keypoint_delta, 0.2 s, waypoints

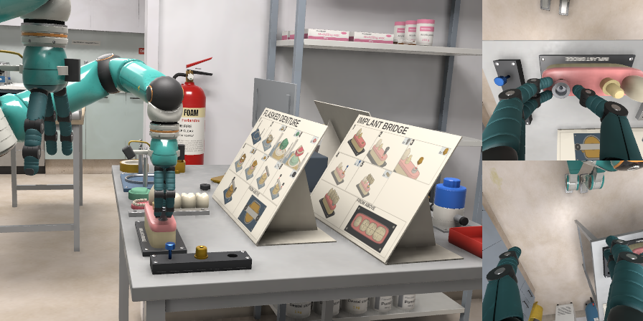R -265 142 761, 0 100 0, -8 0 100, 126, tips 0 -75 146, 12 74 147, -12 74 147. L -149 309 1112, 0 100 0, -20 0 98, 30, tips 0 24 145, 12 -23 147, -12 -23 146. Base. Camera 398, 1 18 98, 100 -5 0

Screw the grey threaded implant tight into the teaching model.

L500500500501500493498500508t500496500i500505500m500504500 B500500500
